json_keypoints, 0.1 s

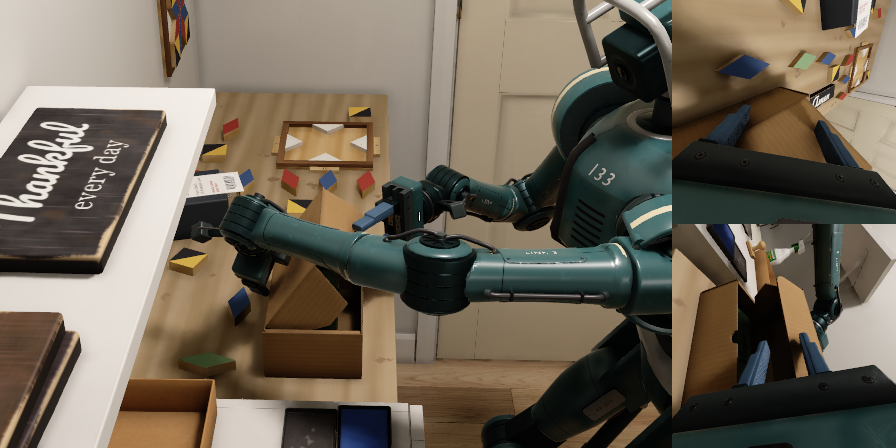R 446 -33 151, 67 74 -4, 8 -1 100, 42. L 585 -35 108, -10 -66 -74, -33 -68 65, 90. Base. Camera 454 1275 978, 2 -85 -52, -100 -3 0
{"right": {"points": [365.1, -121.9, 156.0, 443.1, -32.7, 119.7, 448.1, -33.4, 181.8]}, "left": {"points": [597.8, 44.6, 197.1, 567.1, -72.5, 144.4, 603.8, 2.2, 72.2]}, "base": [0.0, 0.0, 0.000]}

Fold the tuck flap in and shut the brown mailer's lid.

{"right": {"points": [366.3, -121.9, 164.0, 437.3, -32.8, 115.0, 452.3, -33.3, 175.2]}, "left": {"points": [597.4, 44.3, 196.2, 565.2, -72.2, 143.2, 603.8, 1.8, 71.4]}, "base": [0.0, 0.1, 0.000]}
